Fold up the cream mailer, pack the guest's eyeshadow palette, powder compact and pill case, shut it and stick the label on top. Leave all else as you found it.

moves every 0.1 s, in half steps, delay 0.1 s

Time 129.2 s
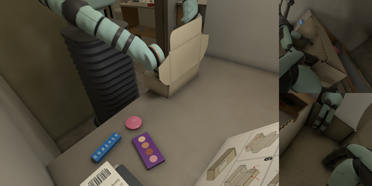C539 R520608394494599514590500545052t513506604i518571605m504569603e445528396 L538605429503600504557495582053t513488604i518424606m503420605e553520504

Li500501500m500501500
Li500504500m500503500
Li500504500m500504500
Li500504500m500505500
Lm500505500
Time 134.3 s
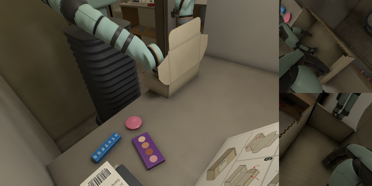C539 R519608395494599513590499544052t512507604i518571605m503570603e446526395 L544588427539589523554458573049t513493604i517434605m504428605e554499490

R488520493 L494536493i505462491 B500506500
R493520496 Lm499484501
hold
hold
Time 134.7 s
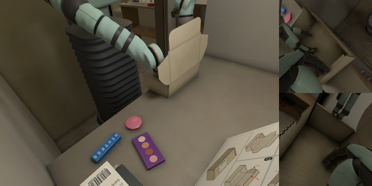C539 R520608395494599513590499544052t512506604i518571605m503570603e446526395 L544588427539589523554458573050t513493604i518433604m504427605e555499490

R502514491502500501500 L502518493504500501500
R500524492503498503500 L501532496508500500500m499485501
L503534495i501494498m500499500
R493524498501500502500 Li497522507m500512500
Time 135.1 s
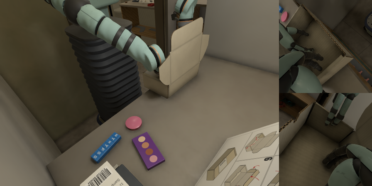C539 R520608394493599514589500545052t515505604i518571605m506569603e447527397 L544593427538589526554456572074t513493604i522399597m503413606e554502488

R491524498 Li496528507m500514499
Li497521504m500511499
hold
L501498498m501507499
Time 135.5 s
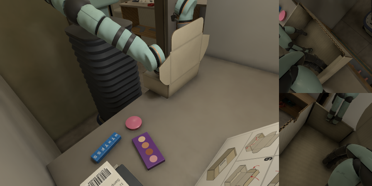C539 R520608394493599514589500545052t515505604i518572605m505569603e447527397 L544593427539588526554455571055t513493604i518426605m503424605e554502488

L504482499i500504500m501507499
L504468499i500504500m501508499
L503472495496502509500i500504501
R493522498 L497484490491504521500i499504501m500508499
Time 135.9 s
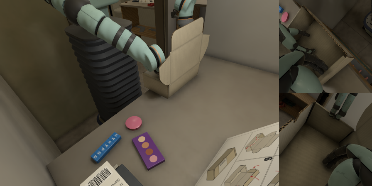C539 R520608394493599514589500545052t515506604i518572605m505569603e447527397 L544588426537590525556458571051t513493604i518429605m504430605e555499490

R493506498 L491500482487506535500i500500501m499501500
R493488498498500501500 L489514476480510543500i500499500m499497501
R496478499484504494500 L493528481484508533500
R493474504474506486500t500500501 L494536493491504519500
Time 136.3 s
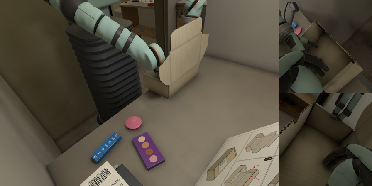C539 R520607393495600509590501544051t512508604i517572605m504571605e444521391 L542591422513598513568482571051t513493604i518429606m503430605e556510496

R489480507481504491500 L492538502
L491538505
L495526503
hold
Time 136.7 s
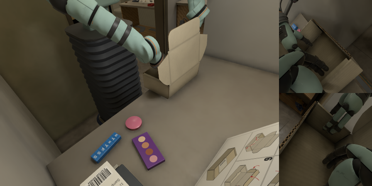C539 R519604394499600500591500542051t513507605i517572605m504571605e443515388 L541599422510599511569486571051t513493604i518428606m503429605e555518496

hold
hold
R496496501
hold
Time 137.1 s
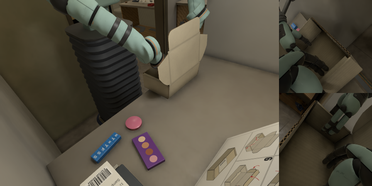C539 R519604393499600500591501542051t513507605i517572605m504571605e443515388 L541599421510599511569485571051t513493604i518428606m503429605e555518496

L495496503
L493496504
L493494504
hold
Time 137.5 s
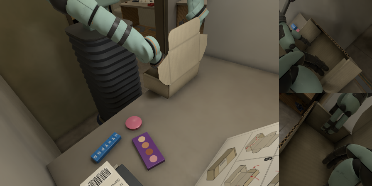C539 R519604393499600500591501542051t513507605i517572605m504571605e443515388 L540599422510599511569485571051t513493604i518428606m503429605e555517496

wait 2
Lt500494500i500504500m500505500
hold
Li500504500m500505500
Lt500495500i500505500m500505500
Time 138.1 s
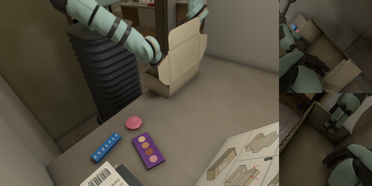C539 R519604393499600500591501542051t513507605i517572605m504571605e443515388 L540599422510599511569485571043t513488604i518432606m503433605e555517496

Li500505500m500505500
Lt500496500i500505500m500505500
Lt500496500i500506500m500505500
Li500506500m500505500
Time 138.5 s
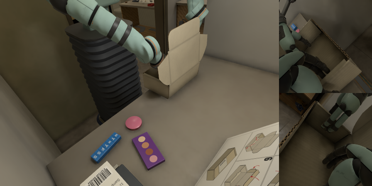C539 R519604393499600500591501542051t513507605i517572605m504571605e443515388 L540599422510599511569485571034t513484604i518437606m503438605e555517496

Lt500496500i500506500m500505500
Lt499496500i500506500m500505500
Li500506500m500505500
Lt500496500i500506500m500505500
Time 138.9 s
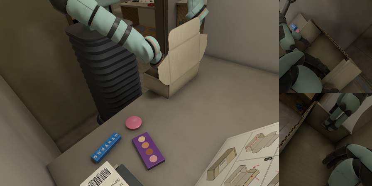C539 R519604393499600500591501542051t513507605i517572605m504571605e443515388 L540599422510599511569485571023t513480604i518444606m503444605e555517496

Lt500496500i500506500m500506500
Lt500496500i500506500m500506500
Lt500496500
Lt500496500
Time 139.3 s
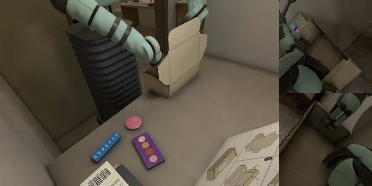C539 R519604393499600500591501542051t513507605i517572605m504571605e443515388 L540599422510599511569485571012t513476604i518451606m503451606e555517496

Lt500495500
Lt500495500
Lt500495499i500505499m500503499
Lt501489496i499510496m500505497
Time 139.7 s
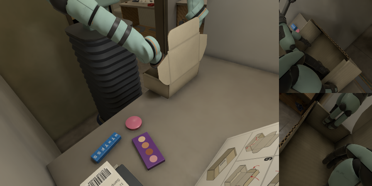C539 R519604393499600500591501542051t513507605i517572605m504571605e443515388 L540599422510599511569485571008t513473605i518452606m503452606e555517496

Lt502485494i499512495m501507497
Lt501489496i499508497m501505498
hold
hold
R493454504499498498500
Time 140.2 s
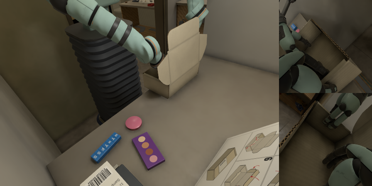C539 R519604393499600500591501542051t513507605i517572605m504571605e443515388 L540599422510599511569486571005t513472604i517455605m504454605e555517496

R487412506498498501500
R472414497490494509500 Lt501490497
R456438483480488520500
R438460469469484531500
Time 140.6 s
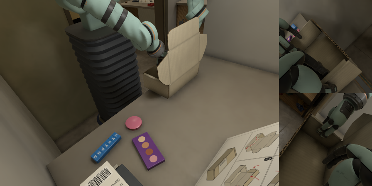C539 R515590392495600494589507545051t513507605i517572605m504571605e443494386 L540599422510599511569486571005t513473604i517455605m504454605e555517496

R427476460462482537500 Li500506498
R431488460464482535500
R444498469470486527500
R466508482484492517500 Lt501491498m500503499
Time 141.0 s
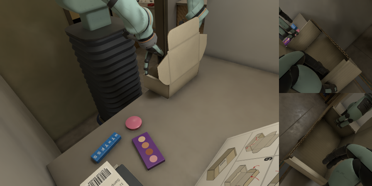C539 R500586384475591468578539550051t513507605i517571605m504571605e448480393 L540599422510599511569486571005t513473604i518455606m504454605e555517496

R486518495
R496518501
R496516501498500501500i501504500m500501500 Lt501492498i500505498
R496520501i501506500m500504500 Lt501494498i500504499
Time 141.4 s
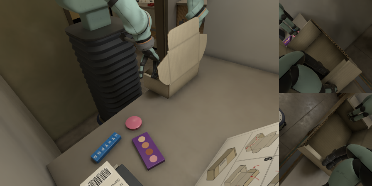C539 R498588382472589464575544549047t513507605i517566605m503568605e450482394 L540599422510599511569486571006t513473605i518455606m504454605e555517496

R496524501i501509501m500505501 Lt501495498i500503499m499502499
R494528500i501512501m500507502 Lt501496499
R494530500i501515501m500510503
R491530498i502518501m500512503 Lt501494499
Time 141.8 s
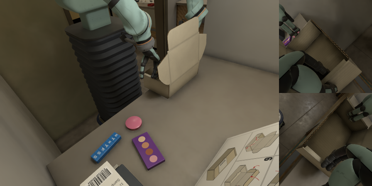C539 R499589383474589464576543549042t513507605i517560604m503564603e450483394 L540599423510599511569486571006t513473604i518455606m503454605e555517496

Ri502522501m500515503 Lt501493498
Ri502524500m500517503
R491530496i502526499m500518503 Lt501495499
Ri503528498m500520502 Lm501502500
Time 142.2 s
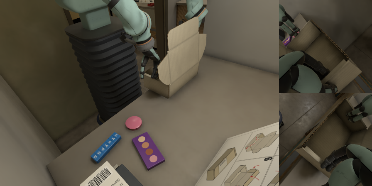C539 R499589383474590464576542550042t513508605i517560605m503564604e450483394 L540599423510599511569486571006t513473604i518454606m503453605e555518496

Ri503530497m500521502
Ri503531496m500522502
R493528498i503532496m500523502 Lt501496499i500502499m500501499
R493518498498500509500i504533496m500523502
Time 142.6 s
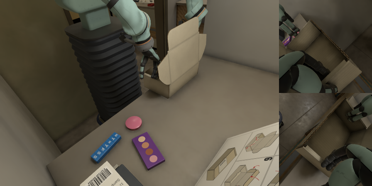C539 R498589382475590464576542550045t513508605i517563604m504567604e449483393 L539599423510599511569485571007t513474605i518455606m504454606e555518496

R494508500i504534495m500523502 Lt501497499
R496500501i504533494m500522501
R499498504 Lt500495499i499502500m500501500
R505504509m500513500 Lt500491499i500496500m500498500
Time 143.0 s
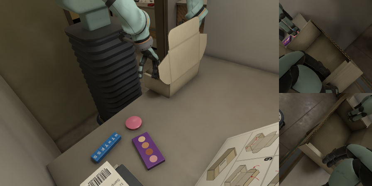C539 R497587381473589464575543550058t513507605i519577606m504580606e449481394 L540599422510599511569485571010t513478605i518456605m503454605e555517496

R506510513i502520493m499508499 Lt500488498
R505516509i501518494m499504500 Lt500486498
R502522508i502518494m500503499 Lt501484497
R502524508i501518495m500502500 Lt501482497
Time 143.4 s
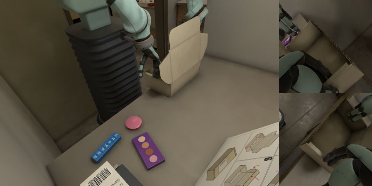C539 R498587382473589463575544549057t513507605i518576605m503578606e450481394 L540599423510599511569485571013t511478606i518453605m503453605e555517496

R500528506i502519496m500503500 Lt502481496
R497532505i502520497m500504501 Lt503481495
R497536503m501505501 Lt503480494
R494538500 Lt503480494
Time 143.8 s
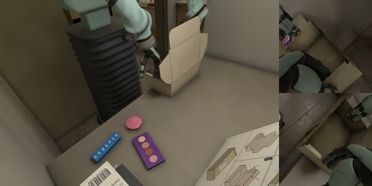C539 R499588383474589464576542549050t513507605i518569604m503571605e450483394 L541598423510599511569485571010t511475606i518452605m503452605e555517496

R491540498 Lt504480493
Ri502528496 Lt504479493
Ri502530496m502512501
R500502494500500500500i503532495m502513501 L500500494t505478492
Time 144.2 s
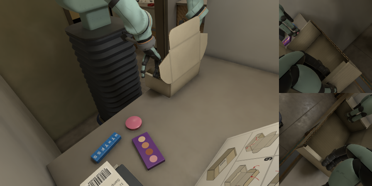C539 R500588383474590464576542550046t513507605i517565604m503567605e450483394 L541598424510599511569485571008t511473606i518452605m503452605e555517496

Ri503533495m502514501
Lt504478492
Ri501528494 L493498496500500500500
Ri500527494m500506500 Lt502478491
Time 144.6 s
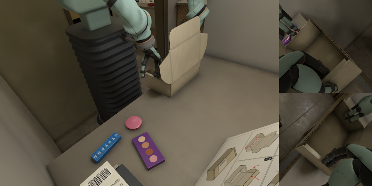C539 R500587382475590465577540550053t513508605i519571605m505575606e449482393 L541599423510599511569485571007t514472605i518452605m503452605e555517497

Rm500505500 L490498492t502477491
Rm499504500 L485498490498500501500
Ri500528493m499503500 L485498490497500503500t502477490m500501500
Ri499528493 Lt503475490
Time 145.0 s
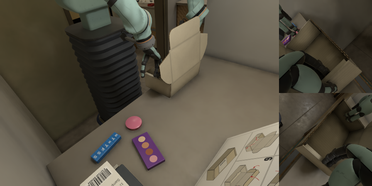C539 R500587382475590464576541550053t513507605i519571605m504575606e449482394 L541599423511599511569485571008t513473605i518452605m503452605e555517497

Rm499502500 Lt503474489
hold
Rm500502501 Lt504473488
R501506502504500499500t500503499i500502500m500496500 Lt504472488
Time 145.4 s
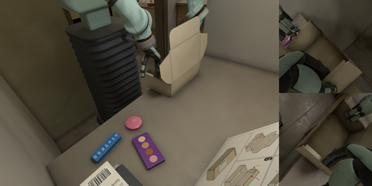C539 R500587383475590464576541550052t513507605i517570605m503574605e449482394 L541599423510599510569486571007t512472605i518452605m503453605e555518497

R502500508509502495500i500497501m500495500
R502502516519504487500t500503500i501495501m500495500 Lt504473488
R498506525533506477500t500504500i500495500m500495500 Li499504500
R498512530538506473500t500504501i500496500m500495500 L494498502i499506499m500506498
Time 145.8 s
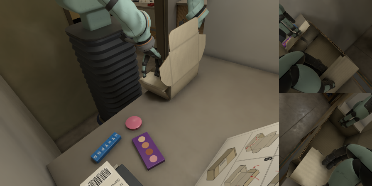C539 R501589386483596479581526553044t513511605i518566606m503569606e442486386 L540599422509599510569487571005t513465603i518447606m503447607e555517496

R496518524534504474500t500504500i500494500m500495500 Lt503481491i499508499m501507498
R496532516524504483500t500504500i500495500m500495500 Lt502481491i499509498m501508497
R495546505511502493500t500504500i500494500m500495501 Lt502482491i499510497m501509496
R495556503i500494500m501500500 Lt502483492i499511497m500510497
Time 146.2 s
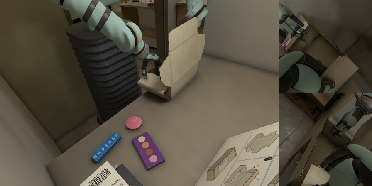C539 R502592390495600496585507553038t513511604i517560606m503562606e433498379 L539598422509599509569487571004t513465603i518448607m504448606e555517496

R494572502t500505500i500494500m500502500 Li499511496m500511496
R507500494501500498500i500505499m500502499 L505502495t502484492i500512496m500511496
Rt503507500i500507500 L504500493500500500500t502485493i500513495m500512495
Rt502506500 Li500513495m501512495
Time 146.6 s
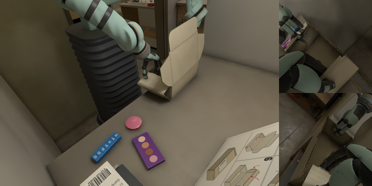C539 R503592389493600495584509553037t513513604i517560605m503563605e434497380 L540599422509599509569487571004t513467604i518449606m503450606e555518496

Lt501484493
Rt499506500 Li498512496m501511495
Rt499506500 L497496505m500511495
L503498510502500499500i498512496m500511495
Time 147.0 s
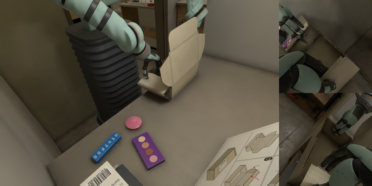C539 R502592389494600495584508553037t512514605i517563606m503563605e433497380 L539598422509599509569487571004t513468604i517451606m503451606e555518497

L508500514503498497500t501484494i500513495
Rt501504500 L507500512i500513495m501512495
hold
Rt500501500 Li499513495
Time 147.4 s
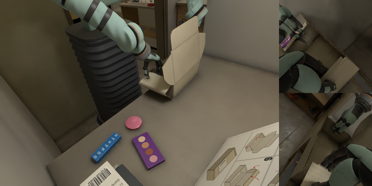C539 R502592390494600496584508553033t513518605i517563606m503564605e433497380 L541598424510599510568486572004t513469604i518452606m503452606e556517498

Lm501511494
Rt500499500i500501500m500501501
R499488502t500493500i500506500m500506501 Li499513495
R499476504t500491500m500506500
R494474500508498490500
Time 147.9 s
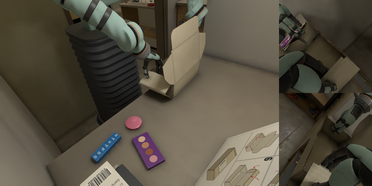C539 R502590390494600496584507553041t513514605i517567606m503568606e433495380 L541599424510599510568486572004t513470605i519453606m504453605e556517498

R485478490517496477500t500496500 Li498512494
R474486480522496467500 Lt500482493
R466492474527496462500
R466496472528496459500
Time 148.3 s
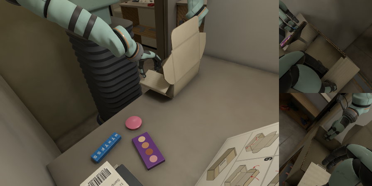C539 R499587387516598512581480555047t512510605i517569606m503570605e414508373 L541599424510599510568486572004t513470605i517453605m504453605e556517498

R468498473528496459500m500499500 Lt500481493
R470498473526496460500 Lm500509494
R473498476526496460500
R482498486517498473500 Li499512496
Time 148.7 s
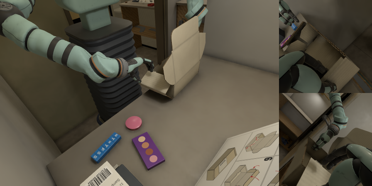C539 R493586381543585532569447550047t513509605i517569606m503569605e401526375 L541599424510599511568485572004t513470605i517453605m504453605e556517498

Lm499509495
R499498502
R499498502 Li500512495m500509496
R499498502 Li501511495
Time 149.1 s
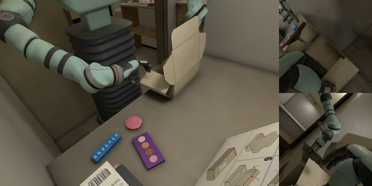C539 R493586380546582534566443548047t513509605i517569606m503569605e400528376 L541599424510599511568485572004t512470605i516453606m502453604e556517498

R496508501506500492500
R493520498510500485500
R495524495512500482500 Lt502481492m501508496
R496524499512500482500
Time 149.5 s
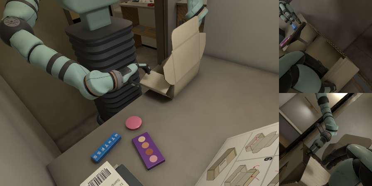C539 R492590380553575539560434544047t513509605i517569606m503569605e402535379 L541599424510599511568485572004t512470605i518453605m503453605e556517498

R499522504510500485500 Lt502480492
R505520509510500489500
R510516514506500492500
R511514518504500493500
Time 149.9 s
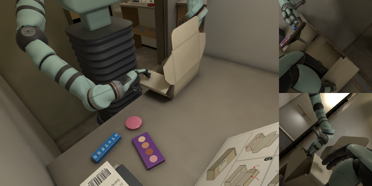C539 R493595381560566545554425539047t513509605i517569606m503569605e407542384 L541599424510599511568485572004t513470605i518452605m503453605e556517498

R512504520501500498500
R513494519495502505500
R515488519490502511500 Lm501508497
R516488521486500518500
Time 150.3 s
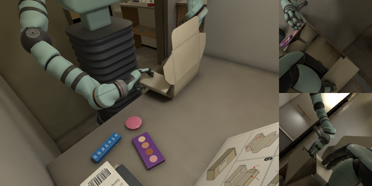C539 R497595385558569543556428541047t513509605i517569606m503569605e407542383 L541599424510599511568485572004t513470605i518452605m503453605e556517498

R516490521483500523500
R518492520482500526500
R517494518480498526500
R515496517480498526500
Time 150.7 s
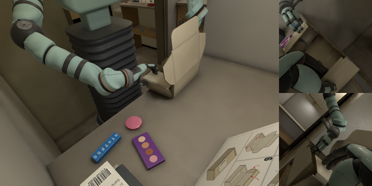C539 R500595389544584532568446550048t512509605i517569606m503569605e408533379 L541599424510599510568485572004t513470605i518452605m504453605e556517498

R515498517481500528500
R512502515479500529500 Lm500507496
R509502512479500529500t501502500
R507504511481500528500
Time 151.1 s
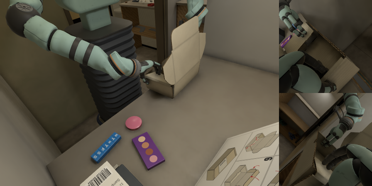C539 R503596391524595518577470556048t512509605i517569606m503569605e415521376 L541599424510599510568485572004t513470605i518452605m504453605e556517498

R506504509480500526500
R504504507480500526500
R502504508479500529500
R502504506481500528500t500502500 Lt501480493
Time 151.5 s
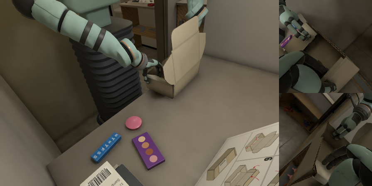C539 R503598392504600503581495559047t513509605i517569606m503569605e428509378 L541599424510599511568485572004t513470605i518452605m503453605e556517498

R501502502486500518500
Rt500501500
Rt500499500
Rm501500501
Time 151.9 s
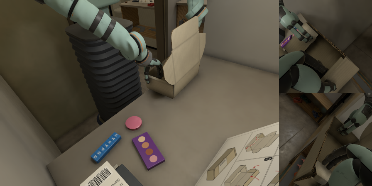C539 R503599392496600497581505559046t513510605i517569606m503569605e434505380 L541599424510599510568486572004t513469605i518452605m503452605e556517498

hold
hold
R497496503m500499500
R495496503 Lt501481492
hold
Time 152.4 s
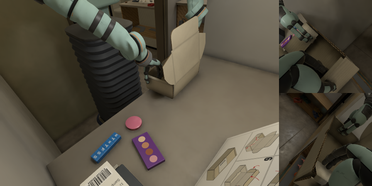C539 R503599392496600497581505559047t513510605i517569606m504570606e434504380 L541599424510599510568486572004t513469605i518452605m503452605e556517498

Rm500499499 Li500513495
hold
hold
R496500499t500505500i500496500
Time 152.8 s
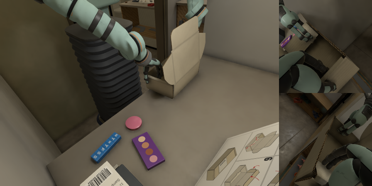C539 R503599392496600497581505559047t513510605i517569606m504570605e433504380 L541599424510599510568486572004t513469605i520452606m503452605e556517498

R495502497 Lt500482492i497513494
R495504497i500495500m499500500 Lm501508497
R493506498t500504500i500499500
R493506498t500504500 Li497513494
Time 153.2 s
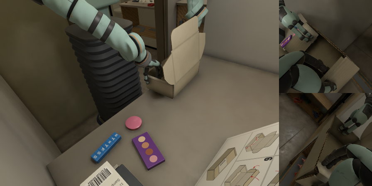C539 R502600391496600497581505559042t513514605i517566606m504570605e433506380 L541599424510599510568486572004t513469604i520452605m504452605e556517498

R493504498t500504500
R493504498t500504500
R493504498t500504500
R493504498t499504500 Lt499481493
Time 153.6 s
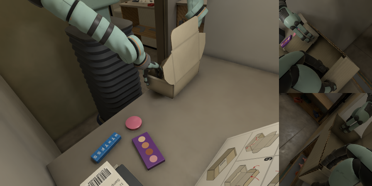C539 R501602391496600497581505559038t513518605i517567606m503570605e432507380 L541599424510599510568486572004t513469604i519452605m505452605e556517498

R495502497t499504500 Li498513495
R495502497t500504500
R493502496t500504500 Lm499508497
R493502496t500504500 Lm499508496
